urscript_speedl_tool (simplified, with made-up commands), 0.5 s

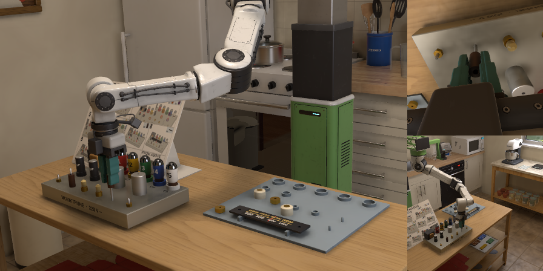R -266 502 1403, 0 100 0, -74 0 67, 17. Base. Camera 608, -1 27 96, 100 5 0

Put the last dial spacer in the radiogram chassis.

speedl(in_tool([0.000, 0.001, 0.061, 0.00, 0.00, 0.00]), a=5)
rq_move(219)
set_base([0.000, 0.000, 0.000])
